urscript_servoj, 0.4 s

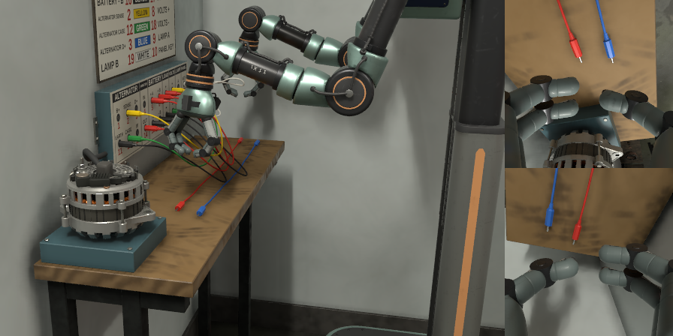R joints 16 7 96 4 -103 -20, 532 -289 153, 16 -5 -99, 93 34 14, 18, tips 0 -18 130, 12 17 131, -12 17 131. L joints 13 2 96 -6 -103 -23, 509 284 127, 11 14 -98, -93 36 -5, 18, tips 0 18 129, 12 -16 131, -12 -17 130. Torso joints 819. Base. Camera 113 1509 501, 20 -93 -30, -98 -21 1
servoj([0.2853, 0.1214, 1.6837, 0.0685, -1.8018, -0.3443]) # right
rq_move(219) # right
set_thumb([0.000, -0.018, 0.130]) # right
set_index([0.012, 0.017, 0.131]) # right
set_middle([-0.012, 0.017, 0.131]) # right
servoj([0.2332, 0.0436, 1.6745, -0.1010, -1.7958, -0.3993]) # left
rq_move(220) # left
set_thumb([0.000, 0.018, 0.129]) # left
set_index([0.012, -0.016, 0.131]) # left
set_middle([-0.012, -0.017, 0.130]) # left
set_torso([0.819])
set_base([0.000, 0.000, 0.0000])

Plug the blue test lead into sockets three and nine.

servoj([0.1626, 0.1100, 1.6158, -0.0225, -1.6800, -0.0823]) # right
servoj([0.1621, 0.0668, 1.6026, -0.0901, -1.6865, -0.0984]) # left
rq_move(219) # left
set_index([0.012, -0.017, 0.131]) # left
